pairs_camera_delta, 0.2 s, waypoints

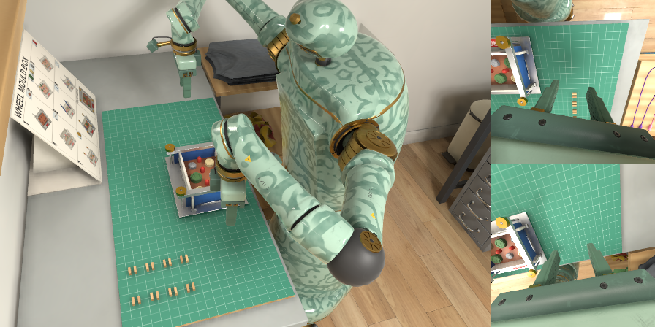R -178 -224 1203, -8 72 69, -28 -68 67, 50. L -33 100 889, -6 70 71, 4 71 -70, 50. Base. Camera 867, 6 -71 -70

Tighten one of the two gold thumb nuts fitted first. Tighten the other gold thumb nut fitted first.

R: position x=+0 y=-3 z=+2 rotation rx=+0.5 ry=-0.2 rz=-0.5 | L: position x=-1 y=+3 z=-3 rotation rx=-0.4 ry=-0.7 rz=-0.8 | base forward=+0 left=+0 turn_left=+0.0
